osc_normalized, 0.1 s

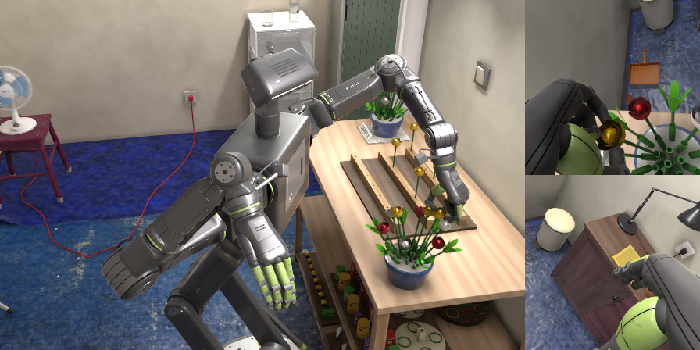R 201 -461 433, -1 0 -100, 82 -57 0, 96, tips 15 -12 123, 21 106 124, 4 106 125, -13 107 122, -28 104 102. L 474 119 248, -25 2 -97, -86 45 23, 15, tips 17 -25 106, 17 -66 108, 6 -43 73, -10 -41 65, -22 -39 59. Base. Camera 472 -1177 1149, -31 79 -53, 93 36 -2

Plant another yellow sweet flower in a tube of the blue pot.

[0.000, 0.000, 0.000, 0.000, 0.000, 0.000, -1.00, 0.000, 0.000, 0.000, 0.000, 0.000, 0.000, 0.000, 0.000, 0.000, 0.000, 0.000, 0.000, 0.000, 0.000, 0.000, 0.001, -0.005, -0.009, 0.000, 0.000, 0.000, 0.71, 0.000, 0.000, 0.000, 0.000, 0.000, 0.000, 0.000, 0.000, 0.000, 0.000, 0.000, 0.000, 0.000, 0.000, 0.000, 0.000, 0.000, 0.000]
